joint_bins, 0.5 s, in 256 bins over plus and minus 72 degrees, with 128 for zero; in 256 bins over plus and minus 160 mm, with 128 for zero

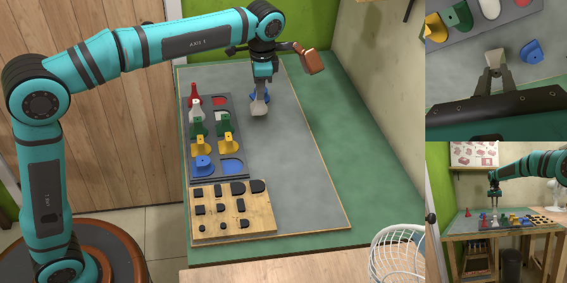R joints -22 9 85 0 85 26, 702 260 116, 0 0 -100, 7 100 0, 20. Base. Camera 520 -623 823, 3 70 -71, 100 -8 -4

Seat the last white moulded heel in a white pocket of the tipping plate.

120 116 144 128 125 130 2 128 128 128
